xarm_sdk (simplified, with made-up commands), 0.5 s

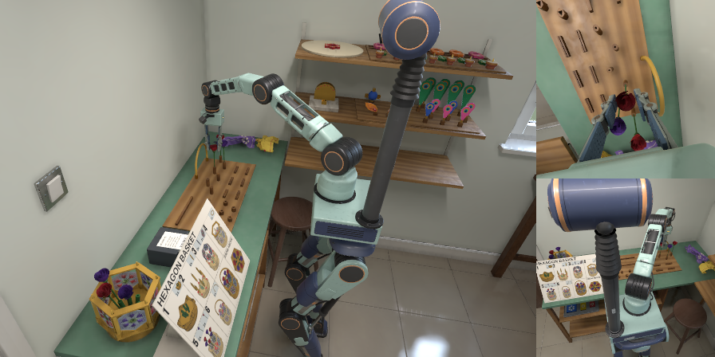R 588 -370 163, 0 0 -100, 100 0 0, 38. Base. Camera 149 1045 970, 10 -83 -55, -99 -15 6
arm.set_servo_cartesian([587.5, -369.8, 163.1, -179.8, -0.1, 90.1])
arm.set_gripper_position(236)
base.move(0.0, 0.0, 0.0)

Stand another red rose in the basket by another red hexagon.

arm.set_servo_cartesian([587.6, -369.7, 183.2, -179.9, -0.1, 90.1])
arm.set_gripper_position(196)
base.move(0.0, 0.1, 0.0)
